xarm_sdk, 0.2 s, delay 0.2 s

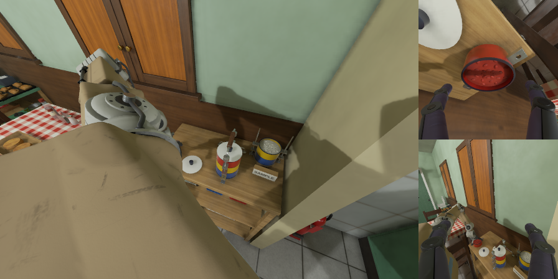R 277 20 1482, 5 99 -10, 99 -6 -12, 126, tips 0 -74 146, 0 74 147. L 115 626 874, 8 50 -86, -99 16 0, 126, tips 0 74 147, 0 -73 147. Base. Head 60 47. Camera 54 71 1488, 34 59 -73, 87 -50 0
right.set_servo_cartesian([277.0, 19.7, 1481.9, -130.7, -80.8, 37.6])
right.set_gripper_position(850)
right.move_thumb(0.0, -74.4, 146.1)
right.move_index(0.0, 73.6, 146.7)
left.set_servo_cartesian([114.8, 625.6, 873.8, 180.0, 30.4, -99.0])
left.set_gripper_position(850)
left.move_thumb(0.0, 73.6, 146.6)
left.move_index(0.0, -72.5, 146.9)
base.move(0.0, 0.0, 0.0)
head.move(59.9, 46.7)

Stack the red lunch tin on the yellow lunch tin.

right.set_servo_cartesian([277.2, 19.9, 1481.9, -130.6, -80.8, 37.6])
left.set_servo_cartesian([117.8, 644.8, 831.9, 180.1, 30.3, -99.1])
left.move_thumb(0.0, 74.0, 146.5)
left.move_index(0.0, -72.3, 147.3)
head.move(59.7, 46.6)
